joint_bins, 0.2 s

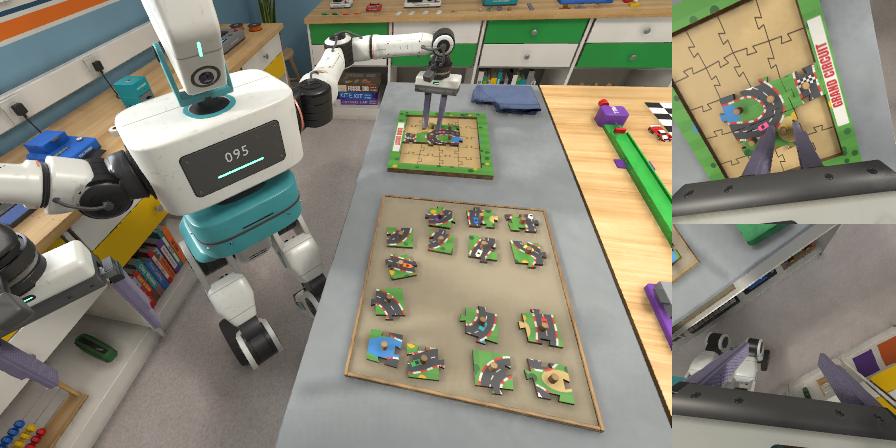R joints -7 126 28 116 130 -89 37, 341 -319 195, 0 0 -100, 0 -100 0, 128. L joints 88 135 -85 93 -88 93 -104, 53 688 29, 0 0 -100, -88 -47 0, 32. Torso joints 196. Base. Camera 726 -144 628, -60 36 -71, 59 81 -8

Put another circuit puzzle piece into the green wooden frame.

128 128 128 128 128 128 128 255 127 128 130 128 129 129 128 65 128 128 128 128
